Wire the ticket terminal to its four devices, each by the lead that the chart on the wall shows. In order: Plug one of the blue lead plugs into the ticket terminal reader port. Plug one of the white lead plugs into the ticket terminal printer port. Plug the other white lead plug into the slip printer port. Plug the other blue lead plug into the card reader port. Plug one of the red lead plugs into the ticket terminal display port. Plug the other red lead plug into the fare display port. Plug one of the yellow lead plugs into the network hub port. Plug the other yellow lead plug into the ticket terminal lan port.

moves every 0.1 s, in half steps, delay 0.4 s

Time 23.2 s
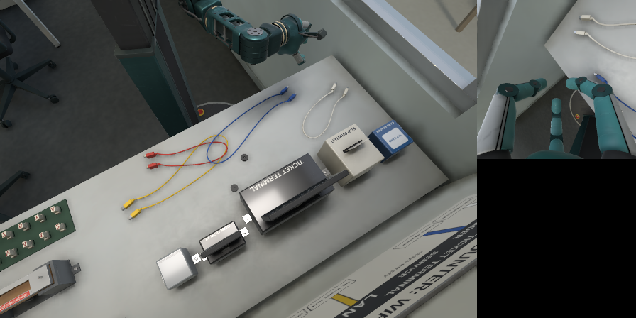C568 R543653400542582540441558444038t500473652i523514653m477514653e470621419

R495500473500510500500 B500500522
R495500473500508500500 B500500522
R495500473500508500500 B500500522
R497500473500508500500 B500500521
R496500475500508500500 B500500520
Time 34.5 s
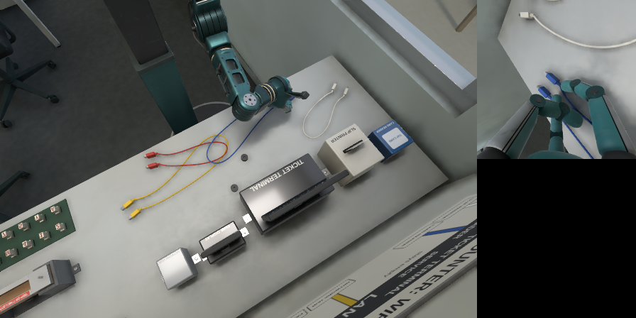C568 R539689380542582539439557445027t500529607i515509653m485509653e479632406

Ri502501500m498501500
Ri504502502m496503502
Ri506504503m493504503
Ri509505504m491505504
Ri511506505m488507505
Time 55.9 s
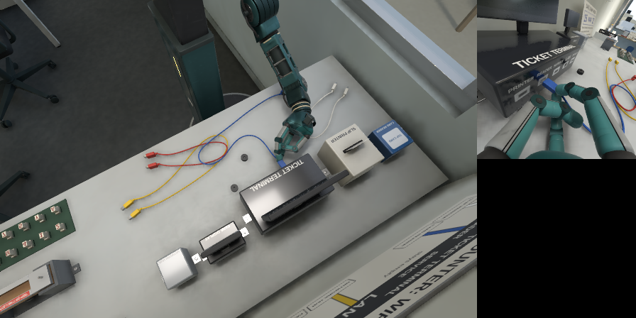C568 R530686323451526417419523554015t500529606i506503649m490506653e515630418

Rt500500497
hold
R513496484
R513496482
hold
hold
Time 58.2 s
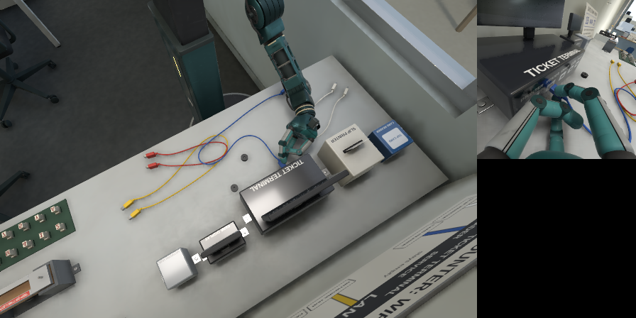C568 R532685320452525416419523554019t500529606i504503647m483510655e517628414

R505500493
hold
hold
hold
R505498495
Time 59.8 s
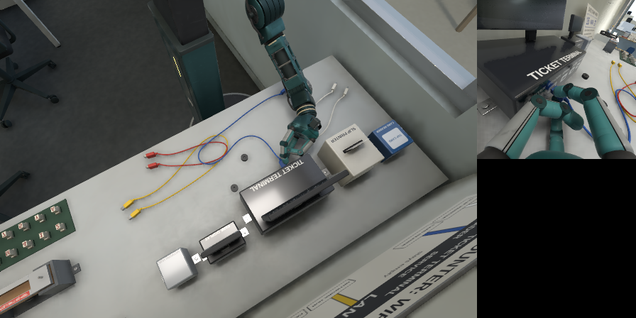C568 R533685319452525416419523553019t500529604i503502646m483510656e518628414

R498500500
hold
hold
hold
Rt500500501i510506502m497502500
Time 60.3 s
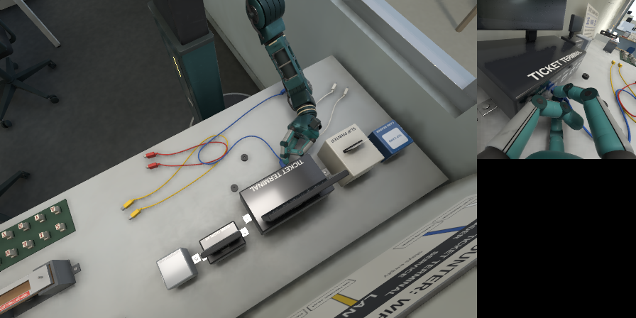C568 R533685319452525416419523553018t500529604i503502646m482510656e517628414

Ri508505500m495503500
Rt500500501m494503500
Rt500500502i511506503m496502501
Ri510506505m500500499
Rm501499498
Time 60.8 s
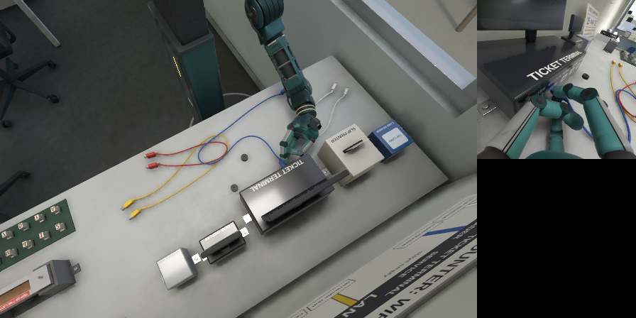C568 R533685319452526416419523553021t500529604i505503646m482511656e517628414

Ri503502503m501499497
hold
Ri500500501
hold
hold
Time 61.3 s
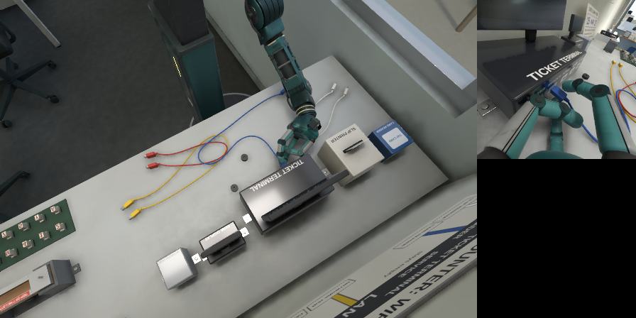C568 R533685319452526416419523553034t500529606i519511651m479512654e517628414

hold
R495502503505498495500
R493500507508494489500
R488500510511492484500
R488500512514490480500
R488500512514490480500
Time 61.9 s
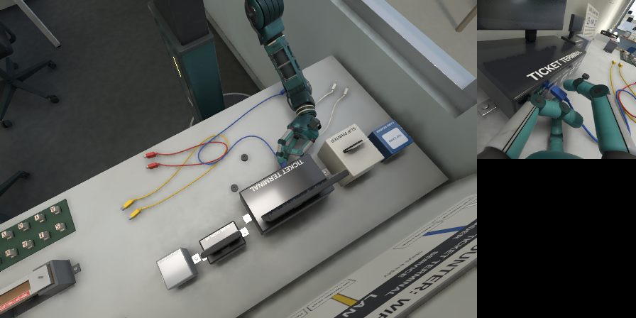C568 R533685319453526416419524553034t500529607i519511652m479512653e516629416

R488500510514490480500
R490502508511492482500
R492500509509494485500
R495500505505496493500
hold
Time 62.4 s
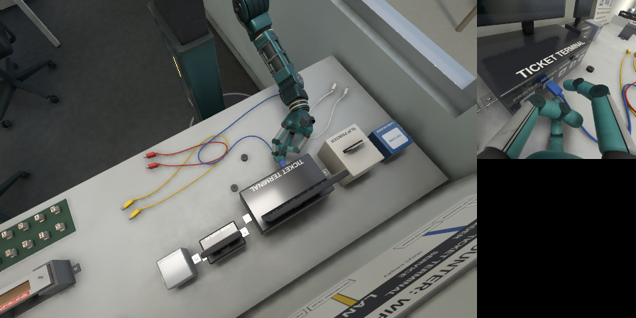C568 R530685321465543417419531550034t500529607i519511652m479512653e505633427

hold
hold
Ri492495501m508495500
Ri487493496m514492496
Ri486492495m514492495
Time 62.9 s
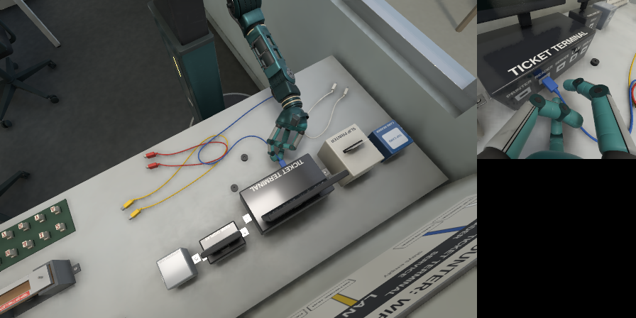C568 R529686323472551418420535549034t500529607i519511652m479512653e503633431

Ri485491492m515492493
Ri486492492m514492493
Ri485491489m514492492
Ri485491489m515491491
Rt500500499
Rt500500497
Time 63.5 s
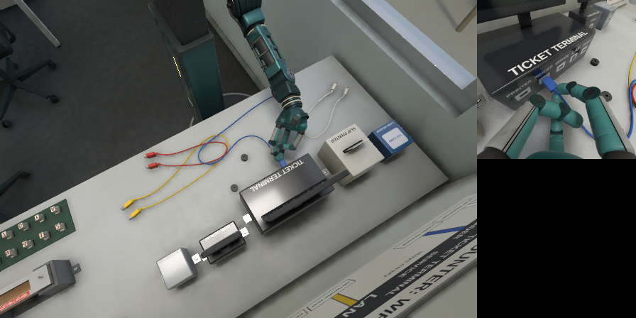C568 R529686323472550418420535549017t500529607i508504650m490506650e503633431

hold
Rt500500499
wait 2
R502500498
R505500495
R507498493
R508498491
R508498489
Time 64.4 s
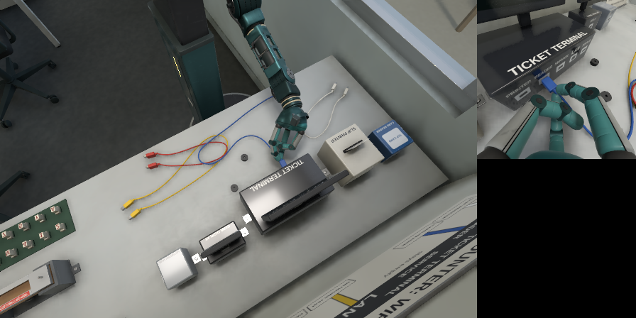C568 R529686323472550418420535549016t500530604i507504649m491505650e503633430

R510498488
hold
hold
hold
R506496491t500500501
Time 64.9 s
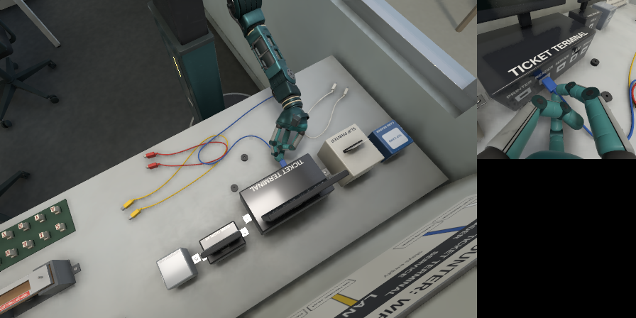C568 R529686322472550418420535549016t500529604i507504649m490505650e503633429

R503498494
R500498498t500500502
R500498500
R500498500
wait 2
Rt500499497i508504499m492504499
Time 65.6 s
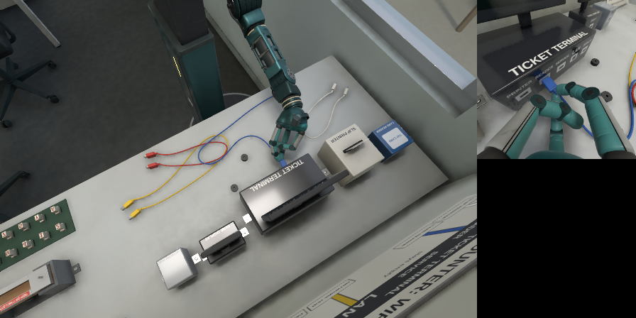C568 R529686323472550418420535549016t500529606i507504649m491505650e503633430

Rt500499498
Rt500500499i508504499
Ri509505502m494503501
Rt500500501i504502503m499501502
Rt500500502i501500504m501499503
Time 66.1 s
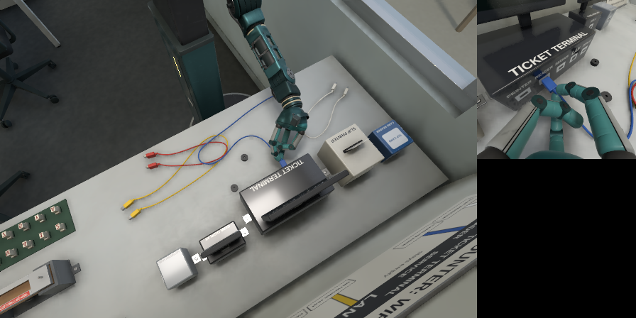C568 R529686322472550418420535549019t500529605i509505648m488507650e503633430

hold
hold
hold
hold
R502488511
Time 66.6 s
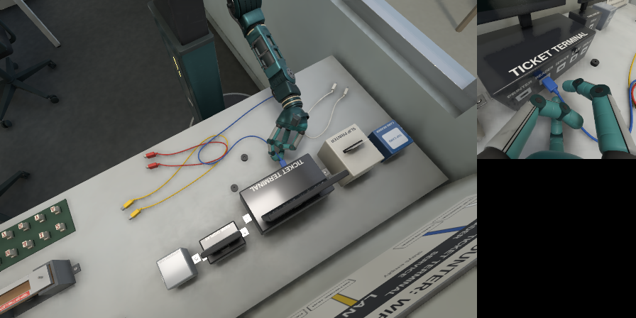C568 R529686323472550418420535549029t500529606i517510651m483510652e503633430

R506476521500498500500
R514466533496494497500
R521458540495490493500
R527456543496482487500
R535456545499476484500
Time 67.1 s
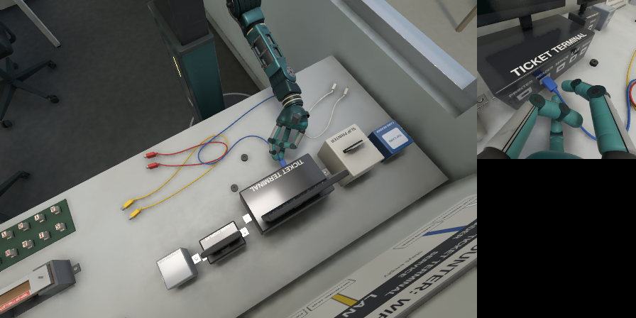C568 R530683325473551418420535548028t500529607i516509652m484510653e501634433

R539460545503472484500
R543460546507468485500
R543462544509466485500
R545464543511466486500
R544468540510466488500
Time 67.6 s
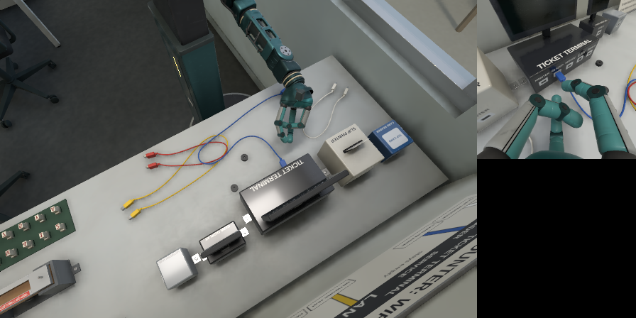C568 R539672336493551414417545533028t500529607i516509652m484509653e494634446

R544470538510466490500
R544470538510464490500
R544472536512464492500
R542474536511464494500
R541476534509464495500
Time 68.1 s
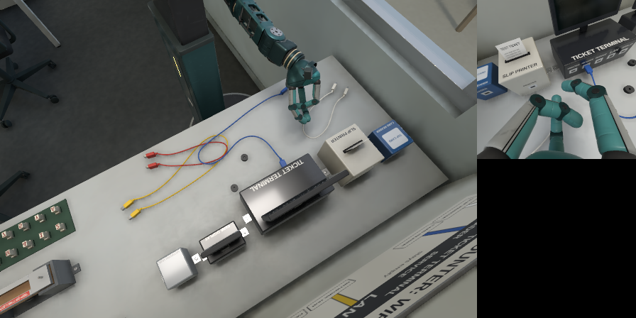C568 R551663348526558423416553511028t500529607i516509652m484509653e491632453

R541478532509464497500
R541478532508464499500
R539478531508462501500
R537480529506462503500
R536482527506462503500
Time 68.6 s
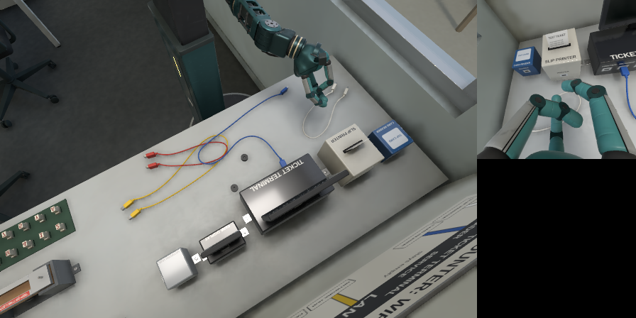C568 R563657358552562441419557488027t500529607i516509652m484509653e493633451

R536484527505464505500
R534482524505464507500
R534484524505462507500
R535486522503462507500
R533486522503464509500
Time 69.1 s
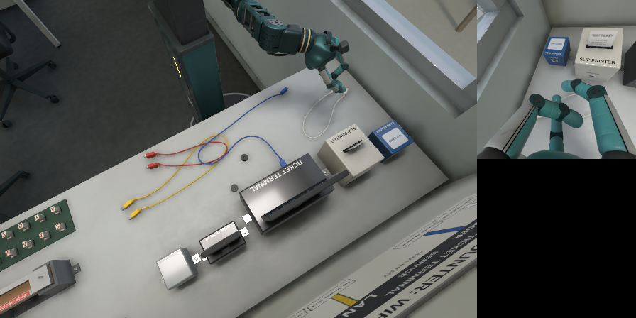C568 R574652367566567465425556464028t500529607i516509652m484509653e497634441

R533486522502464511500
R531486522502464511500
R531486520502464511500
R531488520504464511500
R531488520504464513500
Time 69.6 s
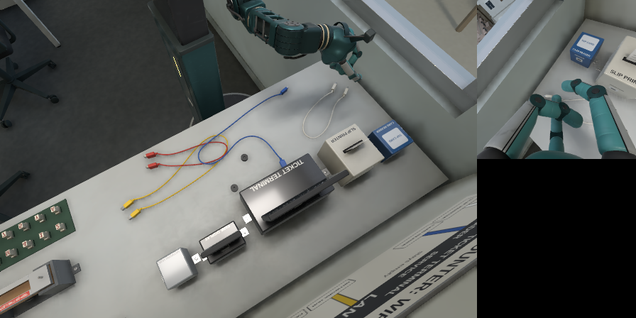C568 R583648374568573490437551442028t500529607i516509652m484509653e504633426

R531490520506466513500
R531490520506468513500
R531492520505468515500
R531496520508474514500
R527500519510482512500
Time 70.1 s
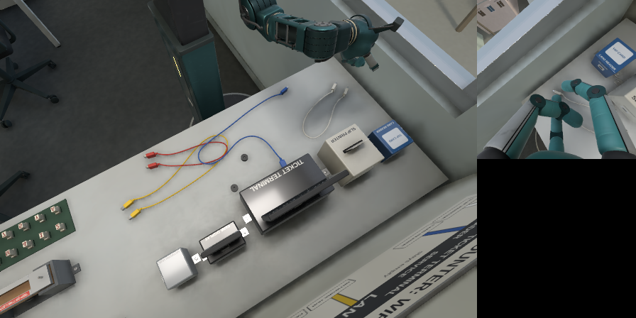C568 R591645380559580514454547425027t500529607i516509652m484509653e515628412

R516500511507490507500
hold
hold
hold
B496500500
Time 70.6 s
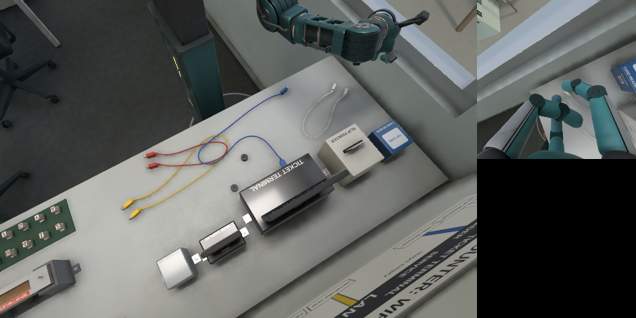C568 R598644386545584531465548420027t500529607i516509652m484509653e526621404

B483500499
R498500500 B468500498
R491498496500500498500 B459500498
B461500498
B472500498
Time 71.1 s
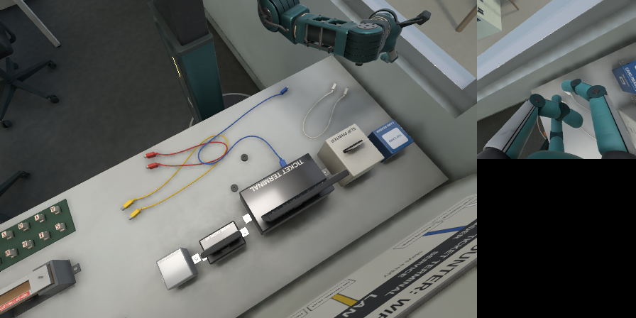C568 R596644385545584530465548420028t500529607i516509652m484509653e524621402

hold
hold
R517506509
hold
hold
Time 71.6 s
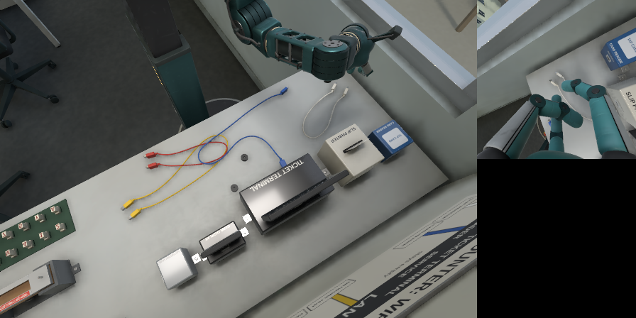C568 R579643374546583531465549420028t500529607i516509652m484509653e509622394

hold
hold
hold
hold
hold
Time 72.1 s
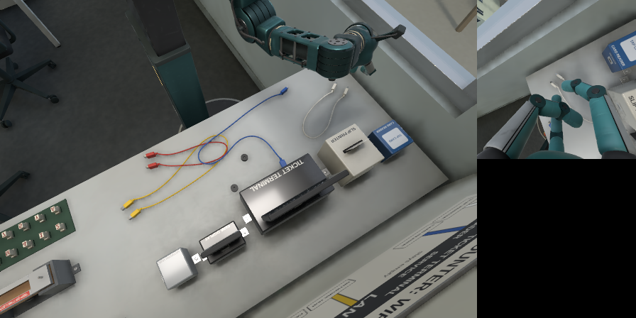C568 R581644375546584530465548420027t500529607i516509652m484509653e510621394

hold
R496508497e500510500
R498524500e500524500
R502538502e500536500
R502548500e500542502
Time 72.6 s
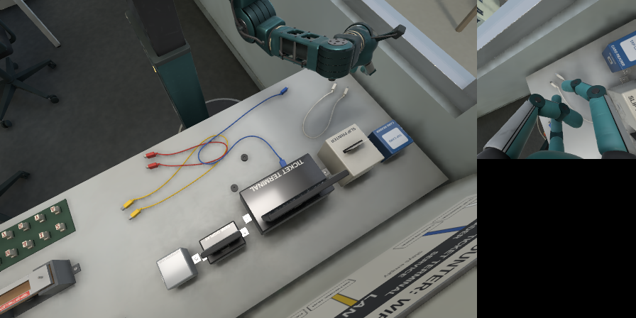C568 R582644376545584530465548420027t500529607i516509652m484509653e510621394

R500552500e500544502
R498548500e500544502
R500542500e500542500
R500540500e500542500
R500542500e500542500
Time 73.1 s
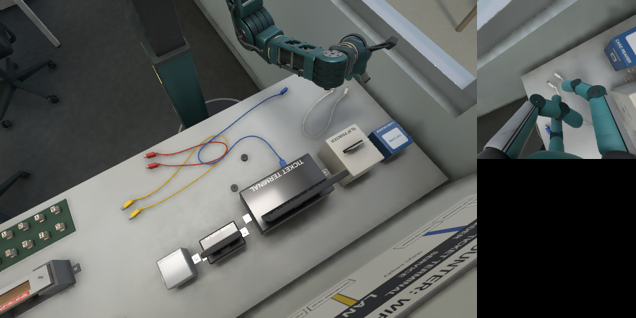C568 R582655376545584530465548420028t500529607i516509652m484509653e510631394

R500540500e500542500
R500540500e500542500
R500540500e500542500
R500540500e500542500
R500532500e502540498
